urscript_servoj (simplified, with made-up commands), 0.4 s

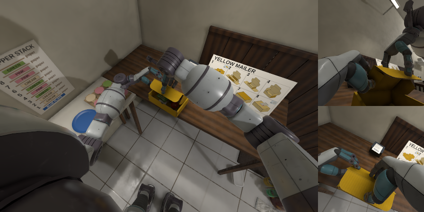R joints 61 14 -67 106 28 -105 91, 584 138 970, -16 16 -98, 94 -29 -20, 61, tips 21 17 153, 30 98 155, 6 99 154. L joints 21 20 4 79 117 -69 -52, 652 206 933, 6 -93 -35, -68 22 -70, 1, tips 20 -40 152, 30 -63 154, 6 -61 153. Torso joints 555. Base. Camera 112 24 1522, 51 18 -84, 34 -94 0
right: servoj([1.0682, 0.2382, -1.1744, 1.8527, 0.4900, -1.8344, 1.5795])
right: rq_move(125)
right: set_thumb([0.021, 0.017, 0.153])
right: set_index([0.030, 0.098, 0.155])
right: set_middle([0.006, 0.099, 0.154])
left: servoj([0.3730, 0.3524, 0.0613, 1.3786, 2.0367, -1.2128, -0.9060])
left: rq_move(252)
left: set_thumb([0.020, -0.040, 0.152])
left: set_index([0.030, -0.063, 0.154])
left: set_middle([0.006, -0.061, 0.153])
set_torso([0.555])
set_base([0.000, 0.000, 0.0000])

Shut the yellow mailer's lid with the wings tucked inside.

right: servoj([1.0672, 0.2379, -1.1732, 1.8520, 0.4906, -1.8332, 1.5793])
right: rq_move(126)
right: set_middle([0.006, 0.098, 0.155])
left: servoj([0.3839, 0.3591, 0.0672, 1.3554, 2.0417, -1.2283, -0.9143])
left: rq_move(248)
left: set_thumb([0.020, -0.039, 0.152])
left: set_index([0.030, -0.064, 0.154])
left: set_middle([0.006, -0.062, 0.153])
